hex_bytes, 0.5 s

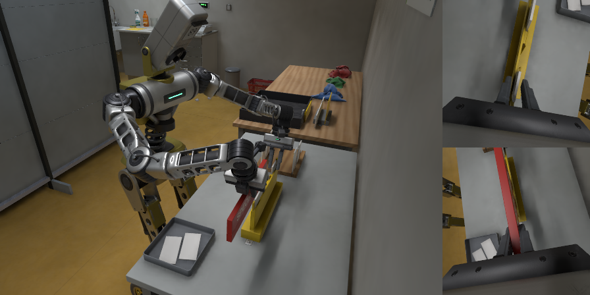R 89 547 738, 19 87 45, 92 0 -39, 14. L 211 631 1024, -16 91 -37, -92 0 40, 21. Base. Camera 777, 0 47 88, 100 -1 0

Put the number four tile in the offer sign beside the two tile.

800800800800800800FEF7F580D70F800800800C7F800800800
